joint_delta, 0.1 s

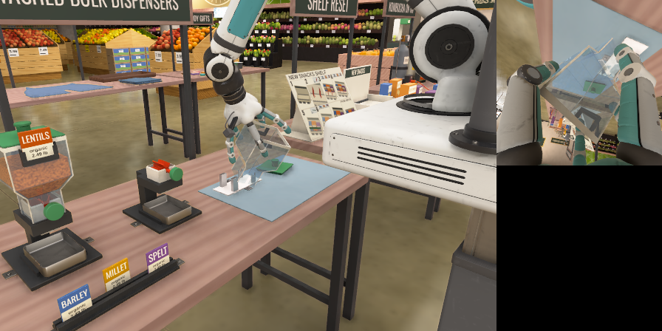R joints -15 33 115 -42 49 80, 523 -6 191, 2 -52 -85, 85 -44 29, 113, tips 0 -63 150, 86 -28 147, 38 54 150, -37 54 150, -86 -28 147. Torso joints 748. Base. Camera -146 694 480, 66 -66 -36, -71 -71 -1

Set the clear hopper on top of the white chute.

R509485489556488522485t500515499i499500500m497492500r504488500l500500500 B500500500
